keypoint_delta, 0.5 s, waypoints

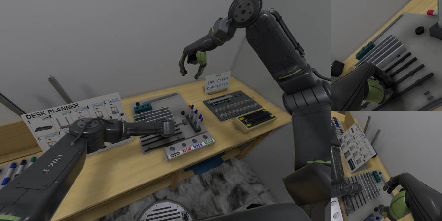R 96 230 418, 0 100 0, -82 0 58, 36, tips 15 21 124, 24 72 125, 6 73 125, -10 40 66, -22 39 60. L -16 629 411, 0 100 -1, 36 -1 -93, 3, tips 15 -37 124, 25 -55 126, 6 -55 126, -10 -40 66, -22 -39 60. Base. Head -9 46. Camera 655, 0 72 69, 100 0 0

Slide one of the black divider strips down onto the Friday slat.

R500500500497500502504500497t500500500i500500500m500500500r500500500l500500500 L500500499499500505503500496t508452465i492528484m498525483r500500497l501499496 B500500500
